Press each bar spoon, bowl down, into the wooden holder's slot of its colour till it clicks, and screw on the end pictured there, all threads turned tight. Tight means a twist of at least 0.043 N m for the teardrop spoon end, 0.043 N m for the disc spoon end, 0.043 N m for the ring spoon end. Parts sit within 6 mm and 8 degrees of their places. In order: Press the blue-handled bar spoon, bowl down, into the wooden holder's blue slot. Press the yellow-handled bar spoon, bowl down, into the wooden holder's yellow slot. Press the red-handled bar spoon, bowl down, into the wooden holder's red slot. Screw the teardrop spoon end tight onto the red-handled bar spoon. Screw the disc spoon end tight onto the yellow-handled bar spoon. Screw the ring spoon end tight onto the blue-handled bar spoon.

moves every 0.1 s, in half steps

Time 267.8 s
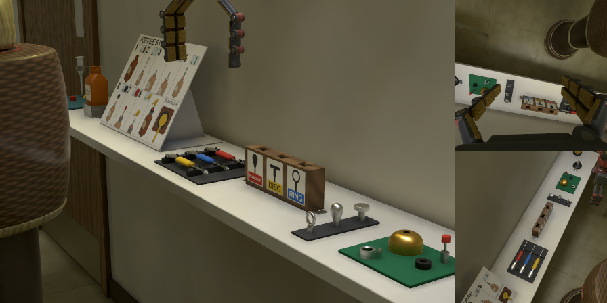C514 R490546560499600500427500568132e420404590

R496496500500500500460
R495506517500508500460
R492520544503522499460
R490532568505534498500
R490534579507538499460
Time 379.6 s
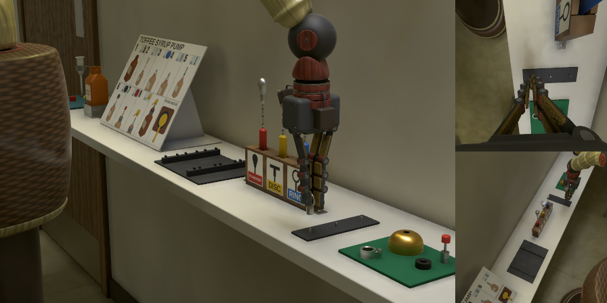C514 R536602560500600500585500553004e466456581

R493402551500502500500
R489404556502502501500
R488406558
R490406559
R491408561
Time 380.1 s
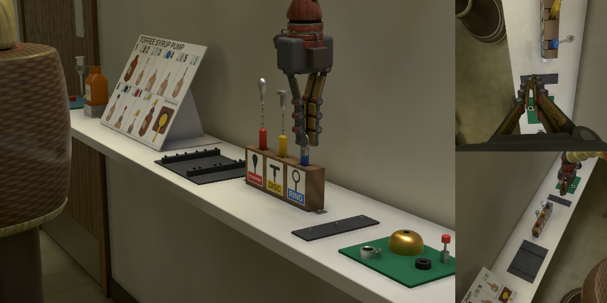C514 R535578574501600500586499551004e458437591

R490412563
R491414566
R494418569
R500432570501498503500
R508452567501496503500
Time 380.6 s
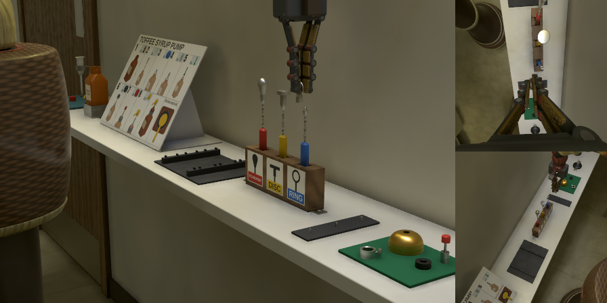C514 R533558591500600500585500552004e450424601

R516482553
R519508537
R512520518
R504516506501500498500
hold
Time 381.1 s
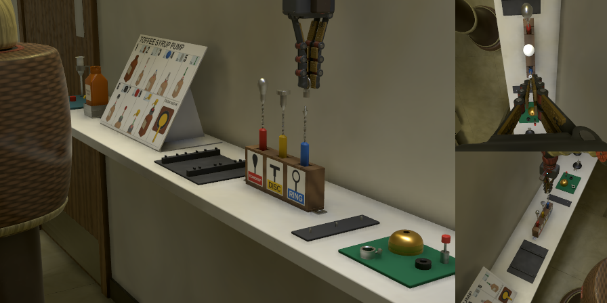C514 R538559600499600500585501553004e453426605

R494498499
hold
hold
hold
hold
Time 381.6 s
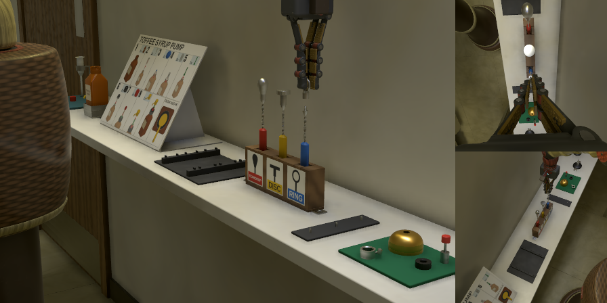C514 R538559600500600500585500553004e453426605

R494502498
R494508499
R494512499
R496512500
R496512500
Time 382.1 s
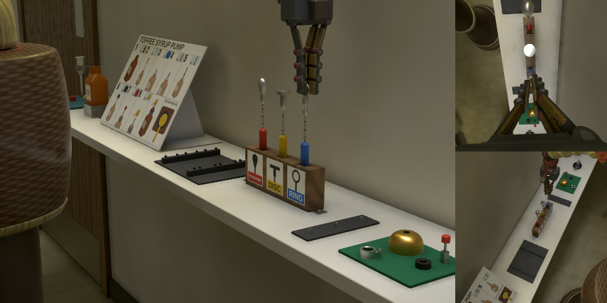C514 R537562600500600500585500553004e454427604

R497512501
R498510499
R496508498
R496504500
R496504500
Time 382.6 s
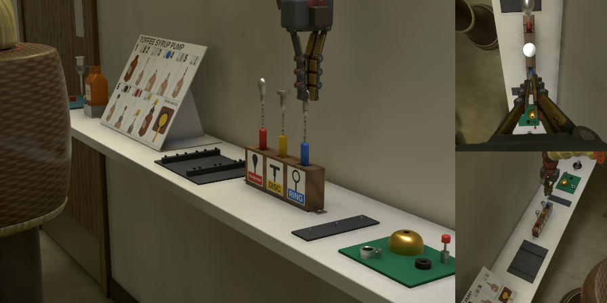C514 R537565599500600500585500553004e455429604

hold
hold
R496504500500544500500
R496502500500588500500
R496502500500608500500
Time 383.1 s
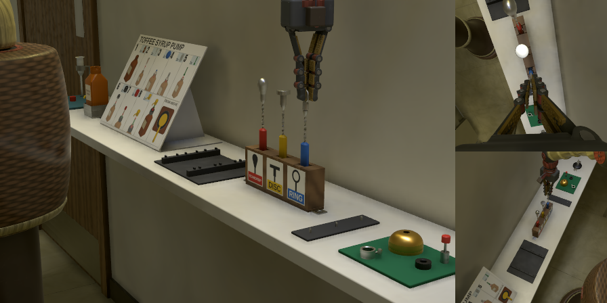C514 R537565600500600500597500526004e455429604

R496502500500610500500
R496502500500612500500
R497502501500612500500
R497500501500612500500
R497500501501612498500
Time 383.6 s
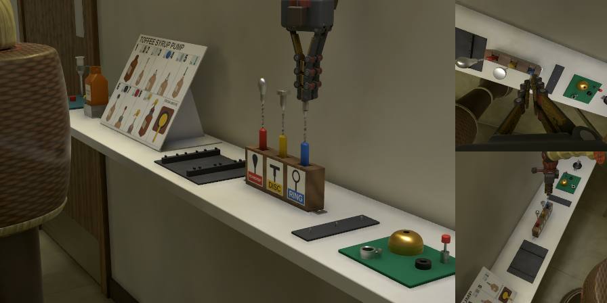C514 R537565600500600500575500433004e455429605

R497500501501612498500
R497500501500604500532
R497500501500562500500
R497500501501518498500
R497500501501488498500
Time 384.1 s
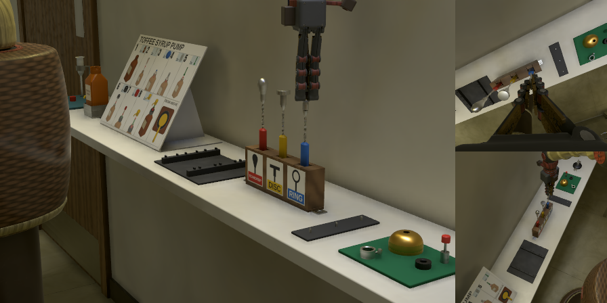C514 R537565600500600500518500402004e455429605

R497500501500472500500
R497498501500438500500
R496494498500406500500
R494494499501390498500
R494494499501388498500
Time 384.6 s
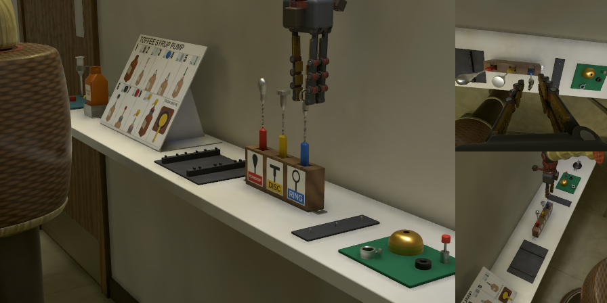C514 R537565600500600500572500430038e455429605

R496494500498388499500
R498496499498386499500
R498498499500386500500
R498496499500386500500
R496496498500388500500
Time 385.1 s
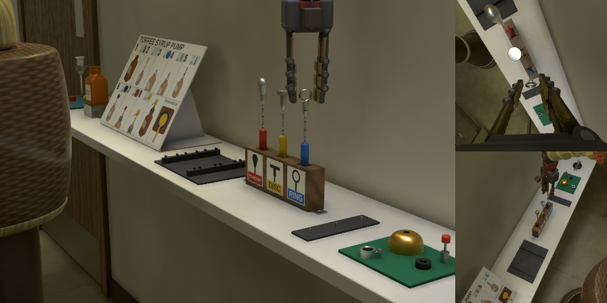C514 R537565600500600500597500525038e455429605

R496496500500388500500
R496496500500386500500
R497496501500386500500
R498496499498388499500
R496496498498388499500
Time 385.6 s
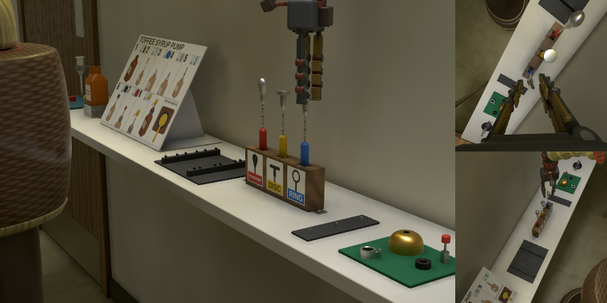C514 R537565600500600500530500595038e455429605

R496496500500386500500
R496496500500386500500
R497496501500386500500
R497496501500388500500
R497496501500388500500
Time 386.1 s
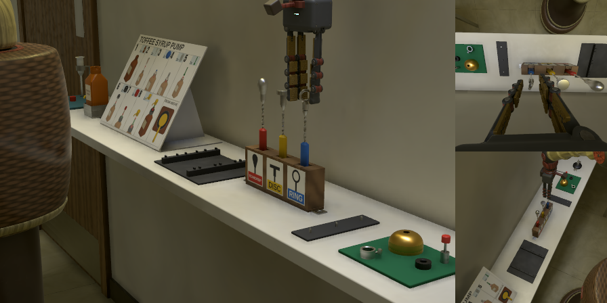C514 R537565600500600500434500575038e455429605

R496496498500386500500
R496496498501386498500
R496496498501388498500
R496496500498388499500
R496496500498386499500
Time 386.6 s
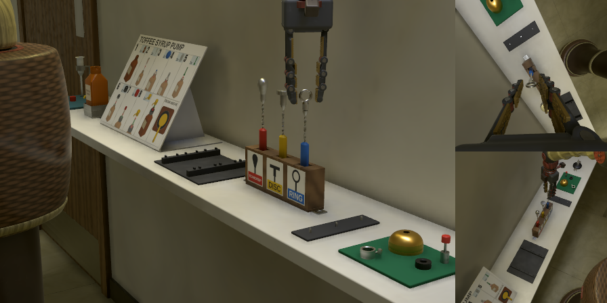C514 R537565599500600500401500483038e455429605

R497496501500386500500
R498496499500388500462
R498496499500388500500
R496496500501394498500
R496496500501432498500
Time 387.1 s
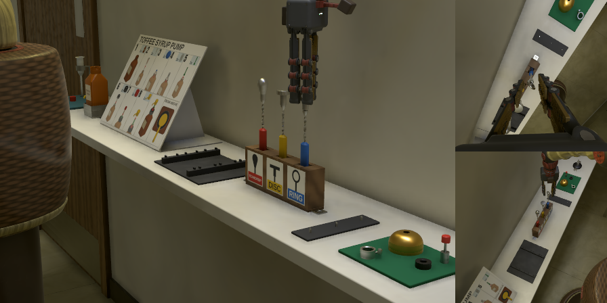C514 R537565600500600500461500408031e455429605

R496496500500474500500
hold
R497496501500500500500
hold
hold
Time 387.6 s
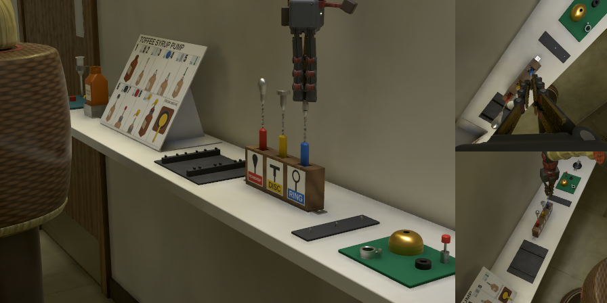C514 R537565600500600500473500404005e455429605

R496496498500546500500
R498496499500594500500
R498496499500614500500
R496496500500616500500
R496496500500616500500
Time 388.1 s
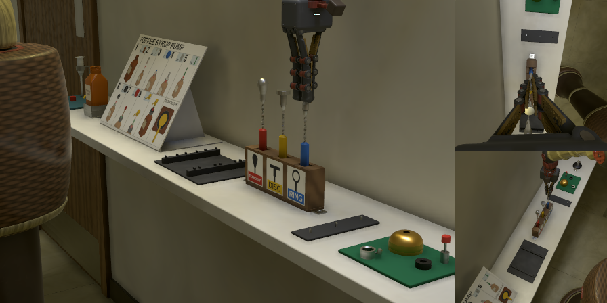C514 R537565600500600500415500447004e455429604

R497496501500616500500
R498496499500616500500
R498498499500616500500
R496498498500616500500
R496498500500616500500
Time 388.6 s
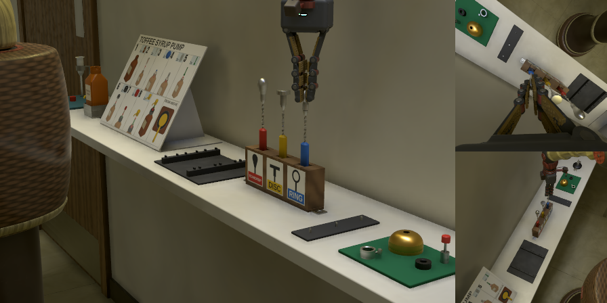C514 R537565600500600500412500547004e455429605

R497498501500616500500
R497498501500616500500
R496498498501616498500
R496498498501616498500
R497498501500616500500
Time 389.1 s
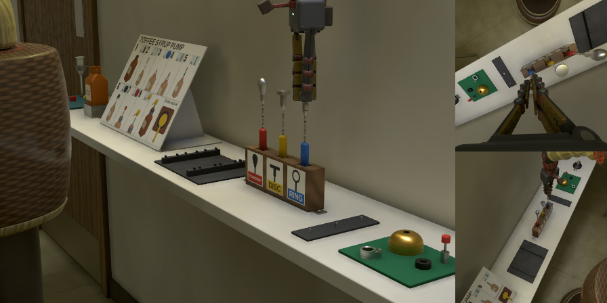C514 R537565600500600500496500600004e455429605

R497498501500616500500
R496498498501616498500
R496498498501616498500
R497498501501618498500
R497498501500618500500
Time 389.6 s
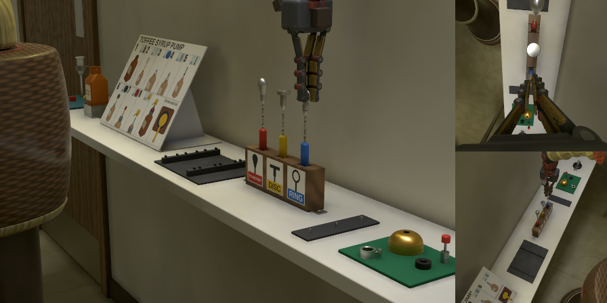C514 R537565600500600500585500553004e455429605

R498498499501616498500
R496496498501616498500
R496496500501616498500
R497496501500616500500
R497496501500616500500
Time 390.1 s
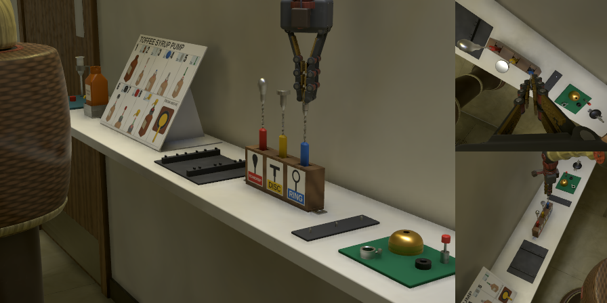C514 R537565600500600500588500453004e455429605

R498496499501616498500
R496496498501616498500
R497496501501608498532
R497496501500566500500
R498496499500518500500
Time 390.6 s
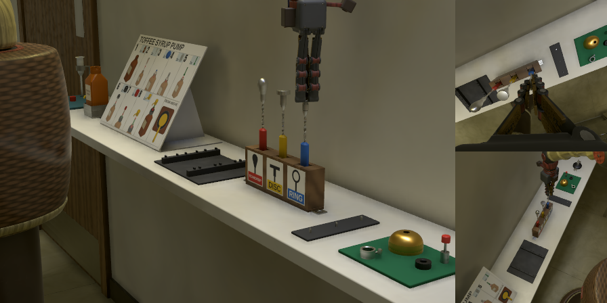C514 R537565600499600500517500401004e455429605

R498496499501486498500
R496496500501470498500
R496496500500438500500
R496496500498406499500
R498496499498390499500
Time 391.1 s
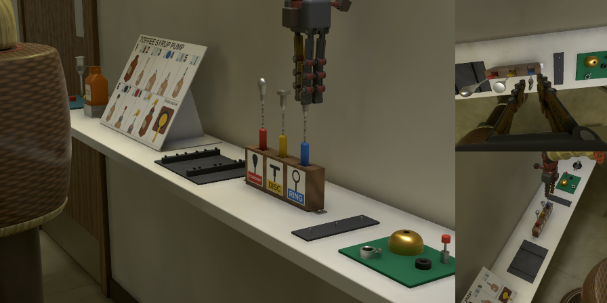C514 R537565600500600500556500417032e455429605

R496496500500388500500
R496496500500386500500
R496496500500386500500
R496496498500386500500
R498496499500388500500
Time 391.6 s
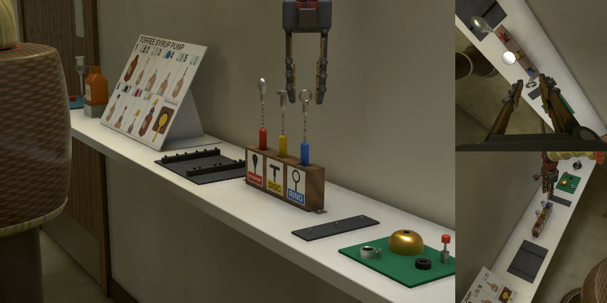C514 R537565600500600500600500505038e455429605

R498496499500388500500
R496496500500386500500
R496496500500386500500
R496496500500388500500
R498496499498388499500
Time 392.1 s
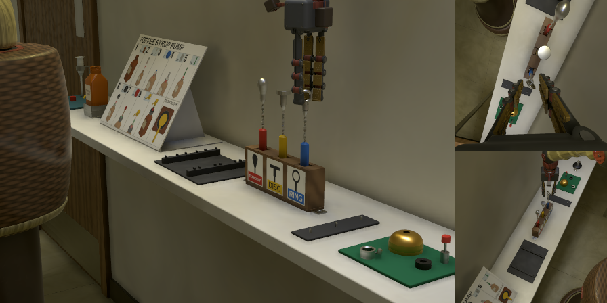C514 R537565600500600500548500587038e455429604

R498496499499386497500
R496496500500386500500
R496496500500388500500
R497496501500388500500
R497496501500386500500
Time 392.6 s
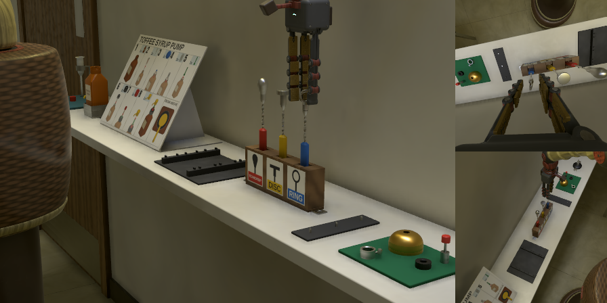C514 R537565600500600500451500587038e455429604

R496496498500386500500
R496496498498386499500
R496496498498388499500
R497496501500388500500
R497496501500388500500
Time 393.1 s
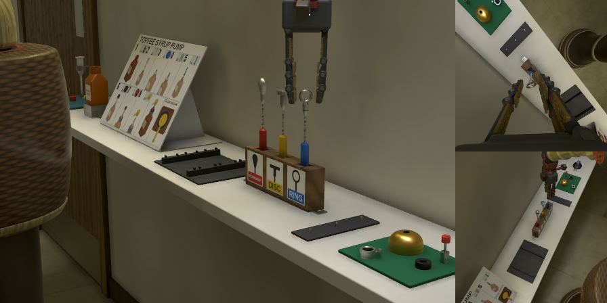C514 R537565599500600500400500503038e455429605

R497496501501386498500
R496496500501386498500
R496496500500386500462
R496496498498388499500
R498496499500394500500
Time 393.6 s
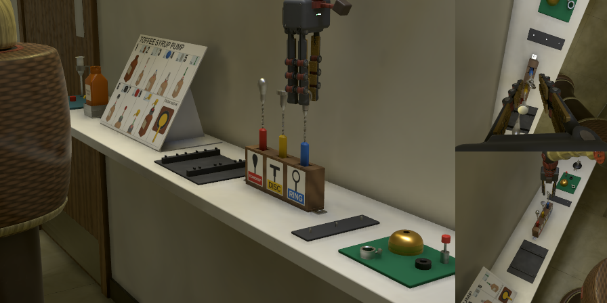C514 R537565599500600500445500416038e455429605

R496496500500432500500
R496496500500474500500
hold
hold
hold
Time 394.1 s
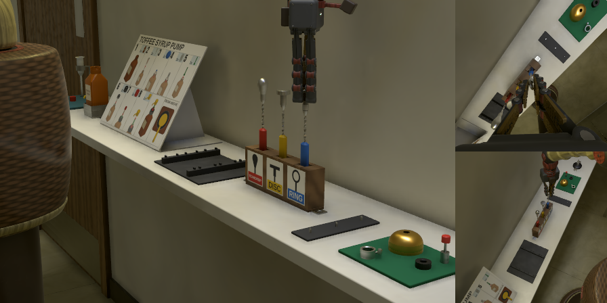C514 R537565600500600500472500404007e455429605

hold
hold
R498496499500546500500
R498496499500592500500
R497496501501614498500
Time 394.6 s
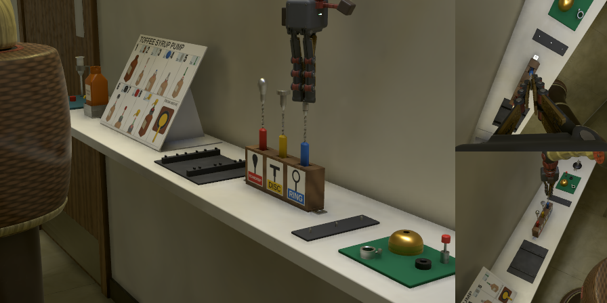C514 R537565600500600500444500417005e455429604

R497496501501616498500
R498496499500616500500
R498496499500616500500
R497496501500616500500
R496496500500616500500
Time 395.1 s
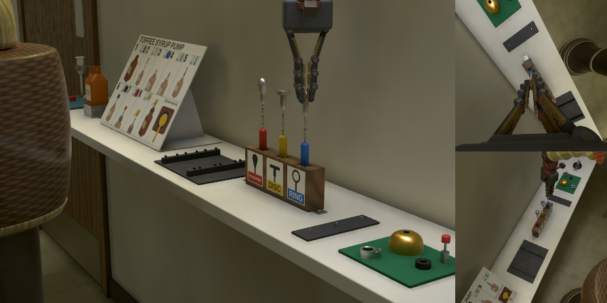C514 R537565600500600500400500507004e455429605

R496496498500616500500
R496498498501616498500
R497498501501616498500
R497498501500616500500
R498498499502616501500
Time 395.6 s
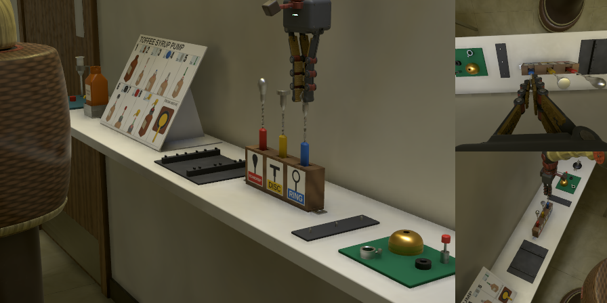C514 R537565600500600499456500590004e455429605

R496498498501616498500
R496498500501618498500
R497498501500616500500
R498498499500616500500
R498498499501616498500
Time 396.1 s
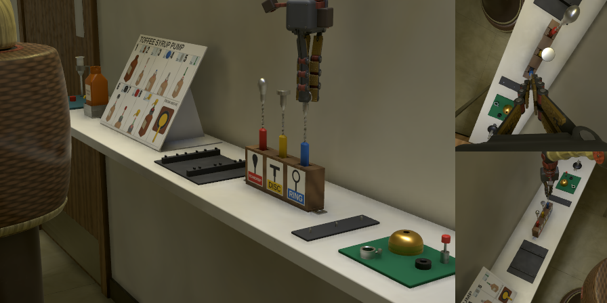C514 R537565600499600500556501583004e456429605

R496498500501616498500
R496496500501616498500
R498496499500616500500
R498496499500616500500
R497496501501616498500
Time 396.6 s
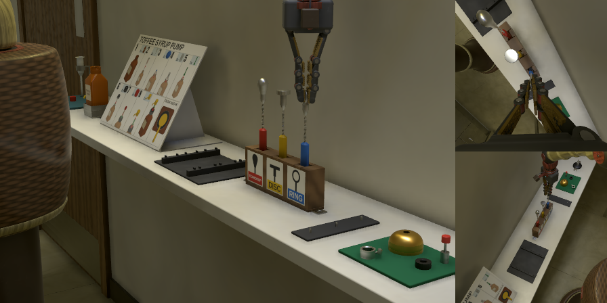C514 R537565600499600500600501493004e455429605

R496496500501616498500
R496496498500616500500
R498496499500618500500
R497496501500618500500
R497496501501608498532
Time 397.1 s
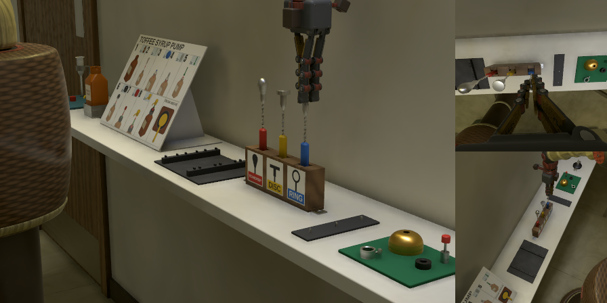C514 R537565600499600500544500410004e455429604

R496496500501564498500
R498496499500518500500
R498496499500488500500
R497496501500470500500
R496496500501438498500
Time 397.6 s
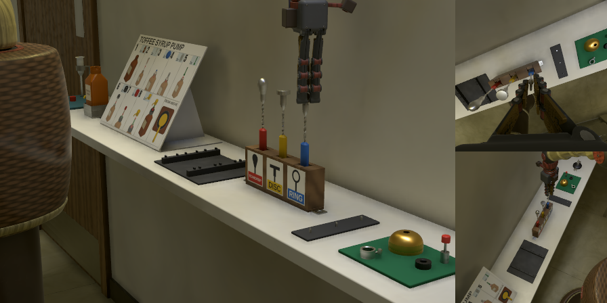C514 R538565600500600500527500404016e455429604

R496496500499406497500
R496496498498390499500
R496496500500386500500
R497496501500386500500
R496496498500388500500
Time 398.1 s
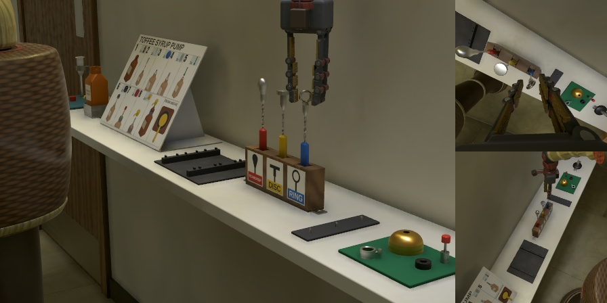C514 R537566600500600500593500465038e455429604

R496496498500388500500
R496494500500386500500
R496496500498386499500
R496496500498386499500
R496496500500388500500
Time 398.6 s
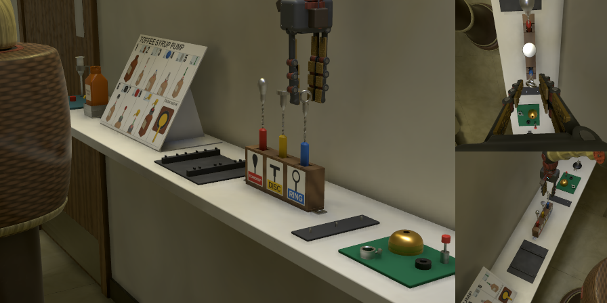C514 R537566600500600500579500561038e455429605

R498496499500388500500
R498496499500386500500
R498496499500386500500
R497496501500388500500
R496496500500388500500
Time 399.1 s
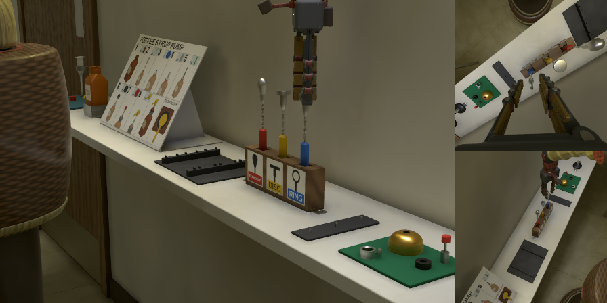C514 R537565600500600500489500599038e455429604

R496496500498386499500
R496496498499386497500
R496496500500386500500
R496496500500388500500
R498496499500388500500
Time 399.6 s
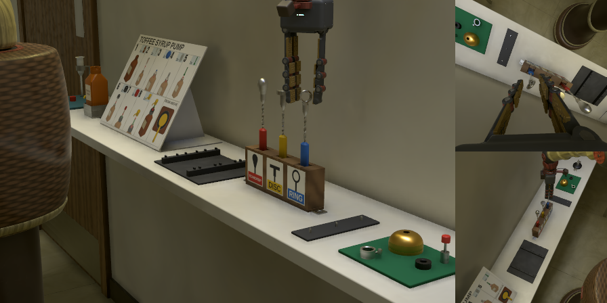C514 R537565600500600500410500543038e455429605

R498496499500388500500
R497496501500386500500
R497496501499386497500
R496496500499386497500
R496496500500388500462
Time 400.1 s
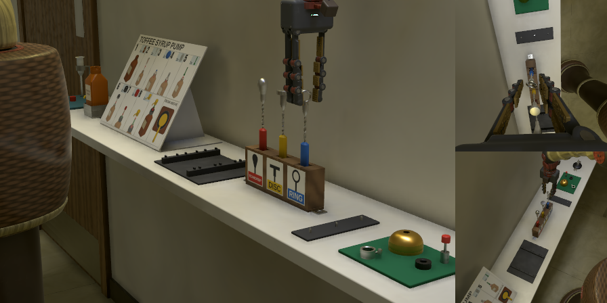C514 R537565600500600500416500445038e455429605

R496496500500388500500
R498496499500394500500
R496496498500432500500
R496496500500474500500
R496496500
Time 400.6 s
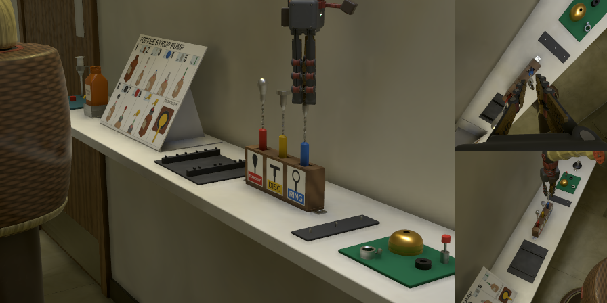C514 R537565599500600500472500404018e455429604

hold
hold
hold
R498496499500544500500
R498496499500586500500
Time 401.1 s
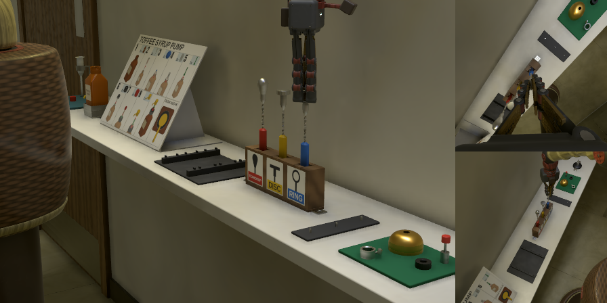C514 R537565600500600500462500408005e455429604

R497496501500606500500
R497496501500608500500
R498498499500610500500
R498498499500608500500
R496498498500608500500
